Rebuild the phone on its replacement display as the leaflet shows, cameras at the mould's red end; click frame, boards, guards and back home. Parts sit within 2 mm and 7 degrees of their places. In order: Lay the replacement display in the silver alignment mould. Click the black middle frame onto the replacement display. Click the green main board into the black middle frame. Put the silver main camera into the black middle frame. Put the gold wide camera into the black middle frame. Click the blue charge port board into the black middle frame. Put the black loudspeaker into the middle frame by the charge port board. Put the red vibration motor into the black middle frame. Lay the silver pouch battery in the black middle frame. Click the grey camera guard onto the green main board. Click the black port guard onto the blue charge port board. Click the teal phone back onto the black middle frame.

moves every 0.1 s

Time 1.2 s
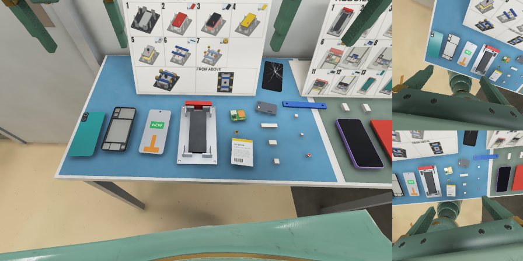C559 R546543316500600499599500511110e611507291 L453547321499600500599501512110e395501280

L500500499500500500476
R502508501 L503509499500501500500
R506522504500502500500 L507524500500502500500
R510535507500503500500 L510538500500504500500
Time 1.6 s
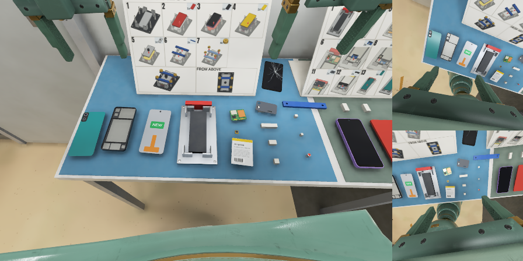C559 R548549317500600499600500510110e613510291 L455554321499600500600501510086e395504282

R512542510500503500500 L513546500500505500500
R513545510500503500500 L514550499500505499500
R513545510501503500500 L514550499501505499500
R513545509501503500500 L513551499501506499500
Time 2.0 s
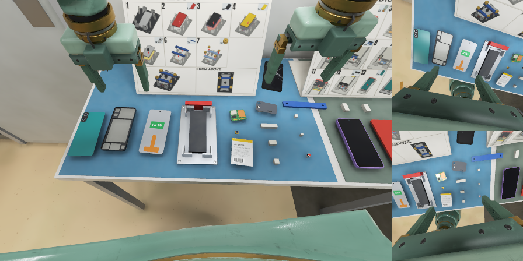C559 R553568322500600499600500505110e617520290 L461575321500600500600500502086e397516287

R513545509501503500500 L513550499500506500500e507537511
R513546510501503500500 L514551499500505500500
R513546510501503500500 L514550500501505499500
R512545509501503500500 L512547500501504499500
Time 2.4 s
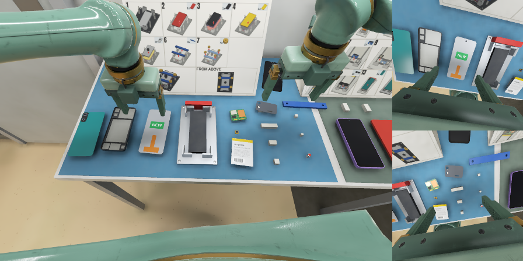C559 R558588326500600500600500501110e620529288 L466597321500600500600500494086e400531291

R511542508501503500500 L508541500501503499500
R508537506500502500500 L504535499
R504531503 L501531500
R501519501 L500521500500500500500
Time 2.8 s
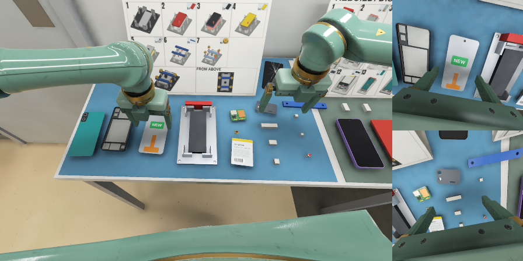C559 R561604328500600499600500498110e620535288 L468612321500600500600500492086e403542292

R500508500
hold
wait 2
L500500500
hold
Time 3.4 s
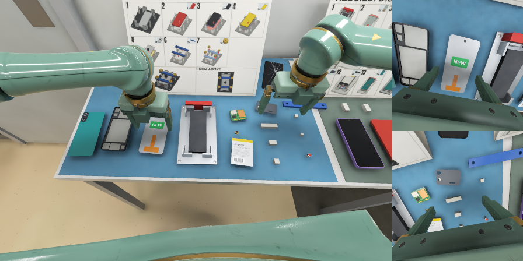C559 R561605328500600500600500498110e620536288 L468613321500600500600500492086e403544292

R500498499
hold
hold
L500501500
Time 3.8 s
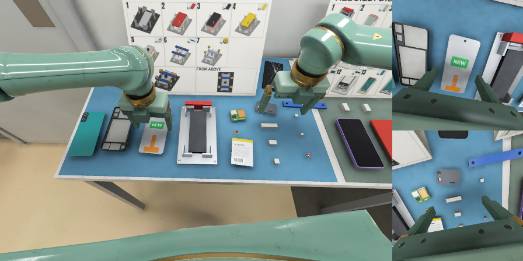C559 R561604328500600500600500498110e620536288 L468613321500600500600500492086e403544292

L500507501
L500514501500500501500
L500517501
L500514500
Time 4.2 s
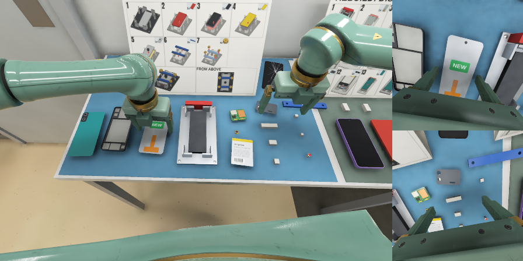C559 R561604328500600500600500498110e620536288 L468619322499600500600501492086e405547292

L500507500
L500502499
hold
L500500499500500500497
hold
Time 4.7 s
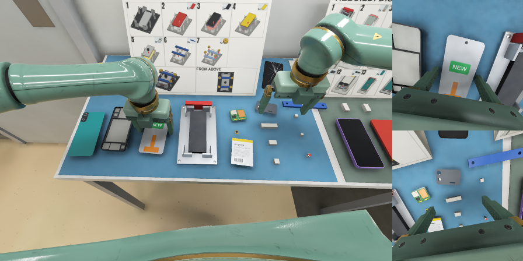C559 R561604328500600500600500498110e620536288 L468620322499600500600501491083e405548292

L500499500500500500497
L500499500
L500499500500500500497
hold
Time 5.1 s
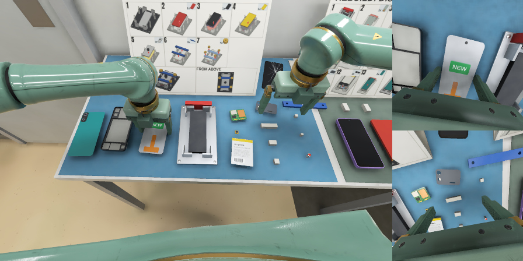C559 R561604328500600500600500498110e620536288 L468620322499600500600501491077e405548292

L500500499500500500497
hold
L500500499500500500497
hold
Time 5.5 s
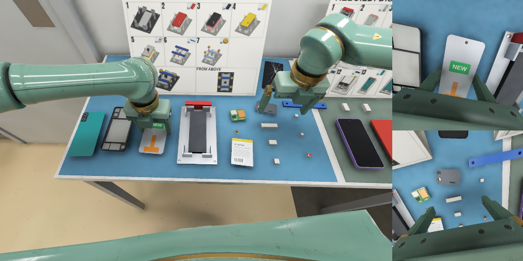C559 R561604328500600500600500498110e620536288 L468620322499600500600501491072e405548292

L500499500500500500497
hold
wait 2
L500488500500500500496
L502477499
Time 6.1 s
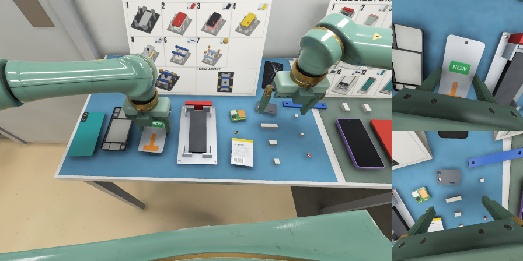C559 R561604328500600500600500498110e620536288 L468617322499600500600501492071e405547292

L512473497500499500500
L524476495
L538484494500498500500
L548494493500497500500
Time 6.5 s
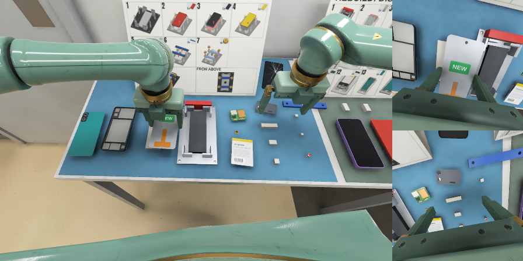C559 R561604328500600500600500498110e620536288 L481609320499600500600501494071e411541296

L552499492500497500500
L550501491500497499500e543505510
L538507493
L524513495501499499500
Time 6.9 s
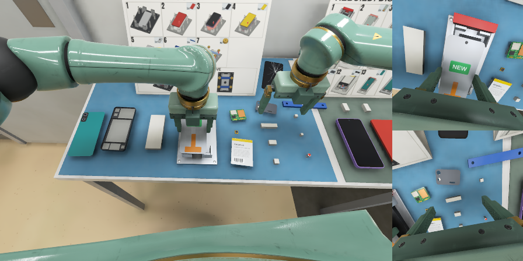C559 R561604328500600500600500498110e620536288 L499611317499600500600501498071e429542301

L512510498
hold
hold
hold
hold
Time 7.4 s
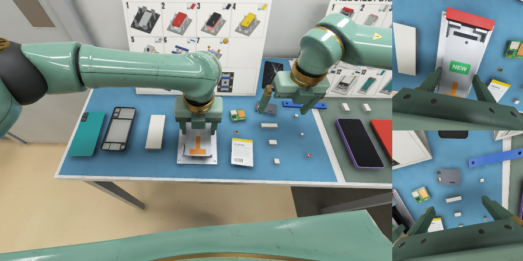C559 R561604328500600500600500498110e620536288 L501613317500600500600500498071e432544301

L499503506
L498505512
L498507510501499500500
L499508504
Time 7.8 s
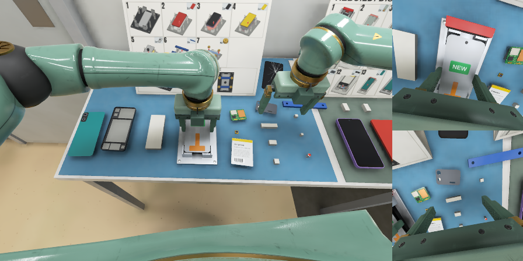C559 R561604328500600500600500498110e620536288 L500615321500600500600500498071e432545301

L500508501
L500508500
L500505500500500500500
L499502499500500500514
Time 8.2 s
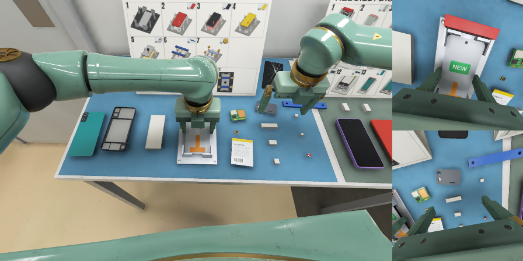C559 R561604328500600500600500498110e620536288 L501618321499600501600501499071e433547300

L499500499500500500511
hold
hold
hold
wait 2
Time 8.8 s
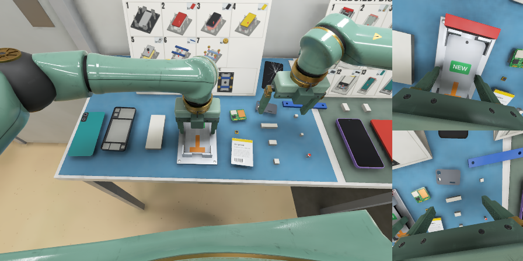C559 R561604328500600500600500498110e620536288 L500618321499600501600501499082e433547300

L498484500
L493471500
L477475501500501500500
L459488502500501500504
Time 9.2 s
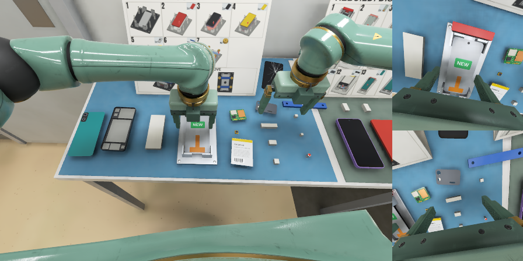C559 R561604328500600500600500498110e620536288 L496610321499600501600501498082e427542301

L449496503
L447499503
L447500502499501501500
L447500502
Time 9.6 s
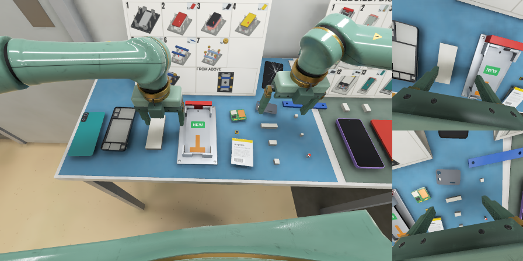C559 R561604328500600500600500498110e620536288 L474609322500600501600500497086e408540295

L447500503
L447500503500501500500e462503475
L447500502e465504474
L449502502
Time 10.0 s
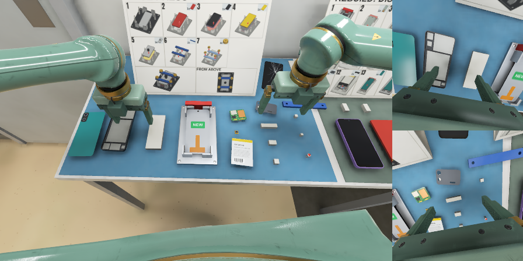C559 R561605328500600500600500498110e620536288 L452609324500600501600500496086e392541285

L460508502
L474513502500500501500
L487510501
hold
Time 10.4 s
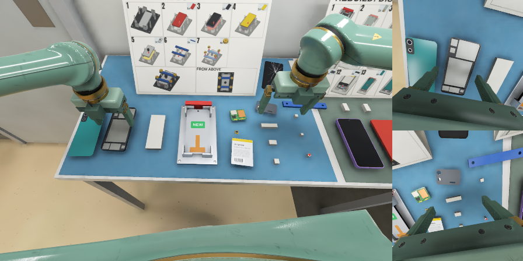C559 R561604328500600500600500498110e620536288 L439613324500600500600500496086e385543278

hold
hold
hold
L502506498
L503512497500501500500
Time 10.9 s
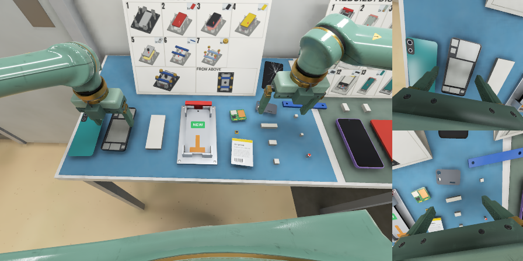C559 R561604328500600500600500498110e620536288 L439614324499600501600501496086e385544278

L503514498
L501512499
hold
L500502500
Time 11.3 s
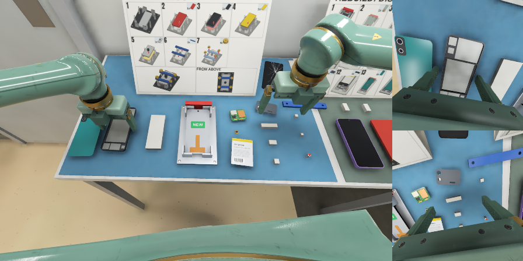C559 R561604328500600500600500498110e620536288 L440619323499600500600501495086e386546278

hold
L500500500500500500497
L500499499
hold
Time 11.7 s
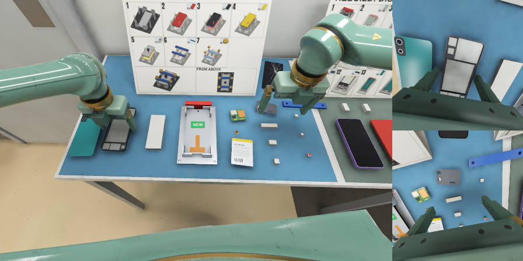C559 R561604328500600500600500498110e620536288 L440619324499600500600501495083e386546279

L500499499500500500497
hold
L500500500500500500497
hold
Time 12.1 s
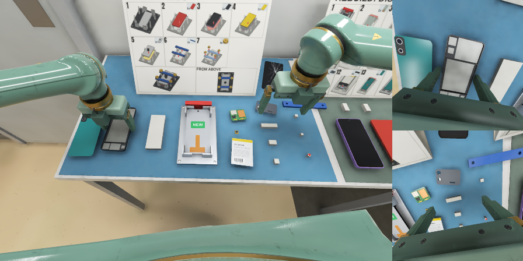C559 R561604328500600500600500498110e620536288 L440619324499600500600501495077e386546279

L500499500500500500497
hold
L500499500500500500497
L500500499
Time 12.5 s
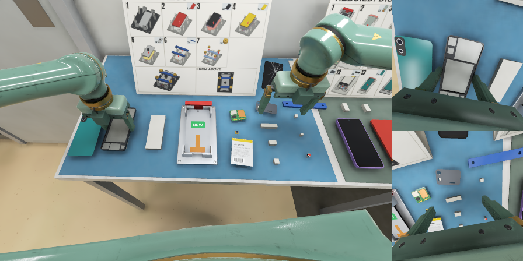C559 R561604328500600500600500498110e620536288 L440619324499600500600501495072e386546279

L500500499500500500497
hold
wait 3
L500488499500500500496
L503477499
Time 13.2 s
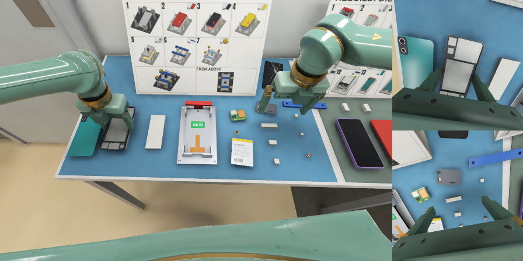C559 R561604328500600500600500498110e620536288 L440616323499600500600501495072e386545278

L517475499
L533481497500499500500
L545489497
L551496496
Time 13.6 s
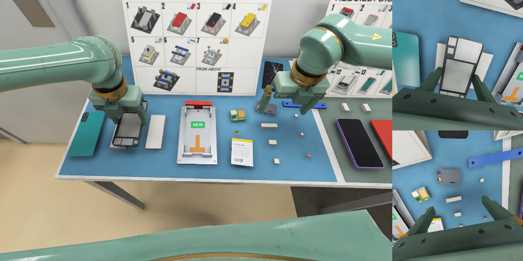C559 R561604328500600500600500498110e620536288 L455609323499600501600501496072e392541285

L553499495
L554499495500499499500
L554499496
L554499495500499499500
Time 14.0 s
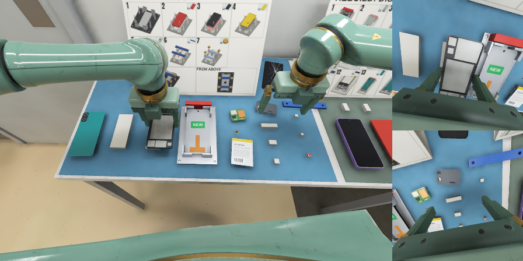C559 R561604328500600500600500498110e620536288 L478609321499600500600501497072e409541295

L554499495
L552501495
L542506496500500500500
L531510497
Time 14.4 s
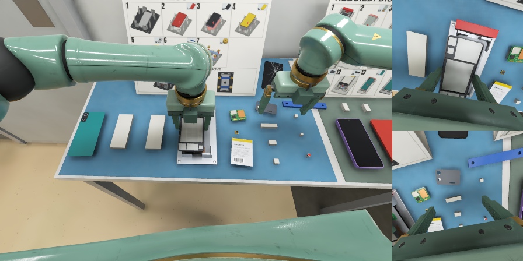C559 R561604328500600500600500498110e620536288 L498611320499600500600501498072e428542301

L516507499
hold
hold
hold
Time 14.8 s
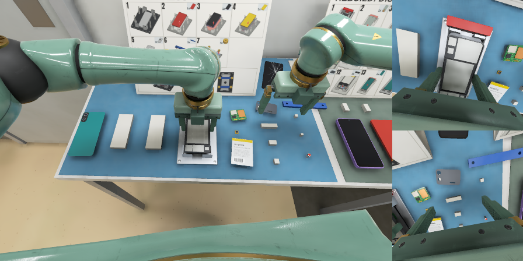C559 R561604328500600500600500498110e620536288 L501612320499600500600501498072e432543301

L500504502501499500500
L500508504
L500510503501500500500
L500509501
